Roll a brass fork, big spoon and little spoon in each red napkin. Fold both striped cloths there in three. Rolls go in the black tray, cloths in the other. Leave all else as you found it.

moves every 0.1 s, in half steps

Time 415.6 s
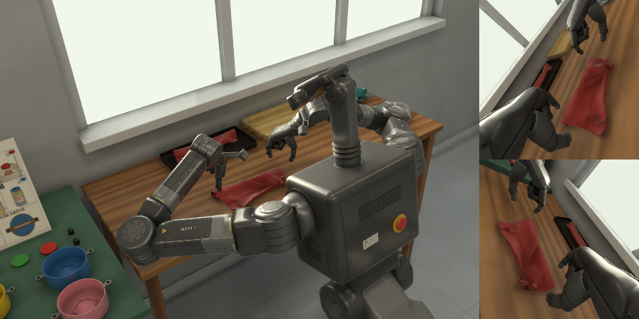C534 R522713572495600503407495536037t515511624i515583626m506544574r490540566l479539560e617695586 L472713541497600506491506401036t515488624i515418625m506456574r490460566l479461559e429690451

R495506510497536500500t500498500i500501500 L487504512499468493500t500502500i500498500
R494508508499536499500i500501500 L487506515497468494500t500502500i500498500
R494508508499534499500i500501500 L488508514497468497500t500502500i500498500
R494510508499534499500t500499500i500501500 L488510514497468500500t500502500
R495512510499536499500t500499500i500501500 L489512515499468501500t500502500i500498500
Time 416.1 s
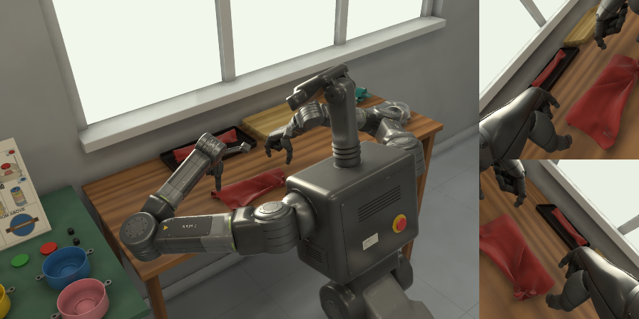C534 R520716574497600502422496563039t515510624i515584626m506544574r490540566l479539560e610696587 L469715544499600503519504402040t515491624i515415625m506456574r490460566l479461559e430691456

R494512508500536497500i500501500 L489514515499468501500t500502500
R494512508500534497500t500499500i500501500 L489514515497468500500t500502500i500498500
R494510508499532499500 L491514514497470500500
R497510508499530499500 L492512512499474499500t500502500i500498500
R498508504499524499500 L494508508500480500500i500499500
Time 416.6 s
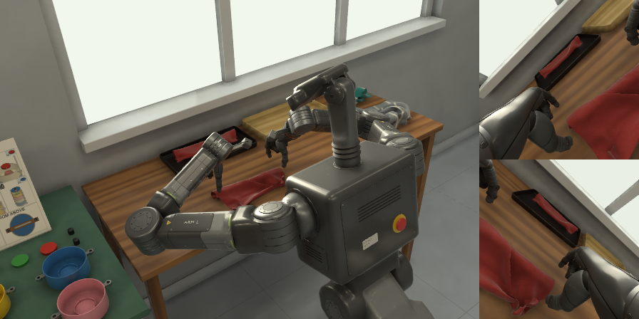C534 R519719577499600501443498582040t515509624i515585626m506544574r490540566l479539560e602697587 L466719548500600502543502410044t515493624i515413625m506456574r490460566l479461559e432693463

R499506501500516500500 L495506507500484500500e502496511
R500502500500508500500 Le502494509
hold
L501498499499500501500
hold
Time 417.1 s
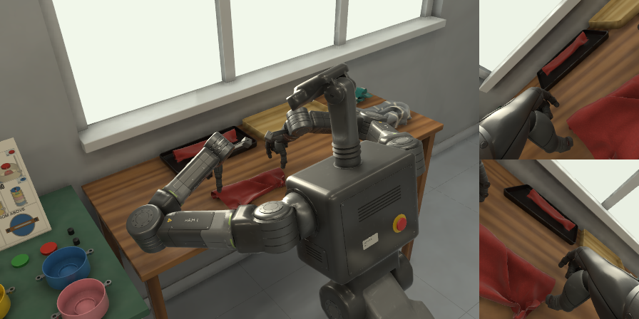C534 R518720577499600501448499585040t515509624i515585626m506544574r490540566l479539560e600698587 L465720549499600501548501412045t515494624i515413625m506456574r490460566l479461559e432693465

hold
R500500500 L503500497500498500500t500499500i500501500
R500506500t500502500i500498500 L506506497t500497500i500503500
R500512500t500504500i500496500l500500499 L507512499500496500500t500496500i500505500
R500516500500498500500t500502500i500498500l500500499 L508516500500494500500t500498500i500502500
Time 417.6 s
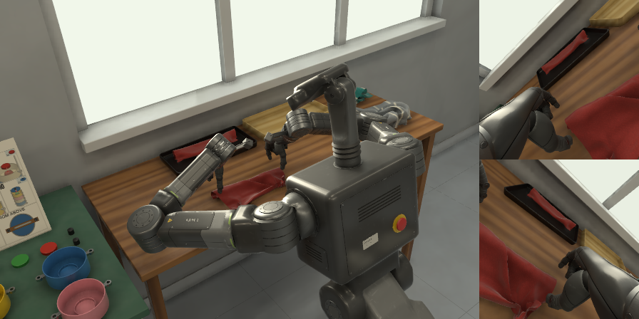C534 R518722577499600501447499585037t515511624i515582626m506544574r490540566l479539559e600699587 L466722549499600501550501413040t515491624i515416625m506456574r490460566l479461559e432693465

R499520499t500501500i500499500l500501500 L510520499500492500500t500499500i500502500
R500522497499498499500t500506500i500494500m500500499r500500499l500500499 L509522498500492500500t501494500i501506500m500500499r500500499l500500499
R500522497t500499500i500499500m500500501r499500500l500500501 L506522497t500499500i500501500m499500500r500500501l500500501
R500522500t500505500i500495500m500500499r500500499l501500500 L504522499t500495500i500505500m500500499r500500499l500500499
R500520500t500499500i500502500m500500501r500500501l500500501 L504522499t500501500i500498500m500500501r500500501l500500501
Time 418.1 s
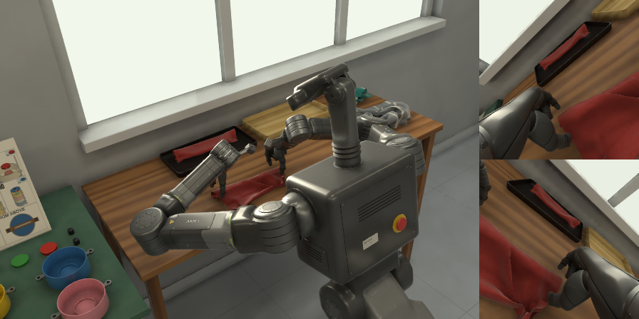C534 R518728577500600501446500584032t515514624i515578626m506544574r490540566l479539559e601701586 L468728549499600501553501415034t515487624i515420625m506456574r490460565l478461559e433697466

R501520499i500501500e507504499 L501520499
R501514499 L501514499500498500500t500501500
R501508499 L501510499
R501504499 L501504499
hold
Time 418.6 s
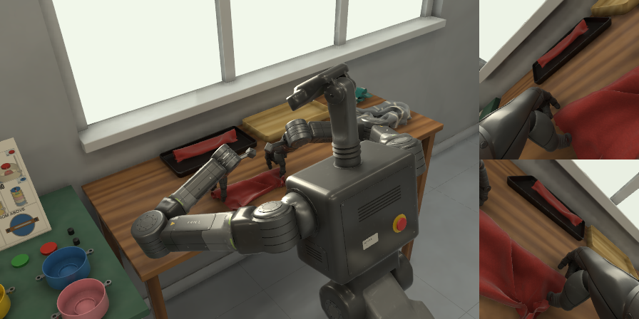C534 R518731577500600501446500584033t515513624i515580626m506544575r490540566l478539560e602702586 L468731549499600500554501416036t515488624i515418625m506456575r490460566l478461560e434699466

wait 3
R501498499 L501500499
R501500499
L501502499
R501502499
L501502499
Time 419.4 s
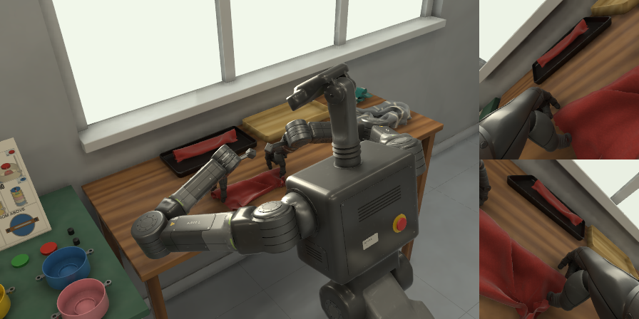C534 R518731577500600501446500584033t515513624i515580626m506544575r490540566l478539560e602703586 L468732549499600500554501416036t515488624i515418625m506456575r490460566l478461560e434699466

R501502499 L501502499
L501502499
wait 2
Rt500503500i500497500m500500499r500500499 Lt500497500i500503500
R500500500t500507499i500493499m500500497r500500498l501500498 L501500499t500492500i500507500m500500498r500500498l501500498
Rt500501500i500499500m500500499r500500499l501500500 Lt501490499i501509499m500500497r500500497l501500497
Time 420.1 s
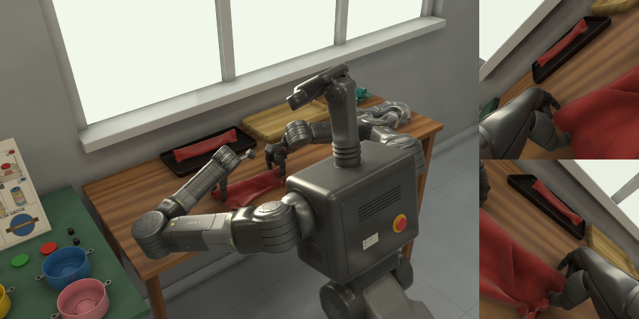C534 R518732577500600501446500584031t515514624i515578626m506544574r490540566l478539560e603703586 L468732549499600500554501416035t515488624i515420625m506456575r490460566l478461560e434699466

R501500499t500505500i500495500l501500499 Lt501489499i501509499m500500497r500500497
Rt500501500i500500501m500500502r500500501l500500501 Lt500491499i500507499m500500497r500500497l501500497
Rt500502500i500496500m500500501 Lt500503501i499496501m500500502r500500502l500500502
R501502499t500507499i501491498m500500498r500500498l500500498 Lt500502501i499499501
Rt500510499i501489498m500500497r500500497 L500500500t500497500i500504500m500500501r500500501l500500501
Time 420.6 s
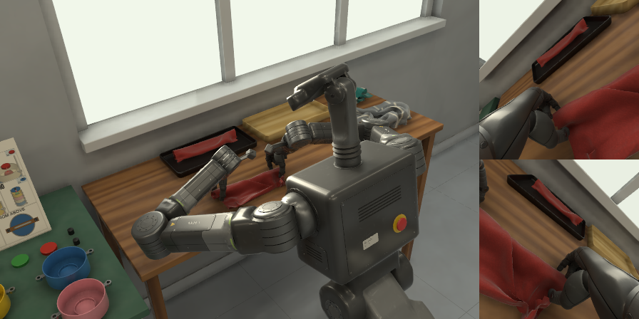C534 R518732577500600501446499584023t515519624i515573625m506543574r490540566l479539559e603703586 L468732549499600500554501416022t515478624i515426625m506456573r490460565l479461558e434699466

R501500499t501508499m500500497r500500497 Lt500493499i501510499m500500497r500500497l500500497
Rt501508499i501494499m500500497r500500497l501501497 Lt500495499i500507499l501500497
R500498500t500506499i500495499m500500497r500500497 Lt500493499i500507499m500500497r500500497l501499497
Rt500505499m500500497 L500498497t500497500i500503500m500500497r500500497l501499498
Rt500504500i500496500m500500497r500500497l500500498 Lt501494499i501505499m500500497l500500498
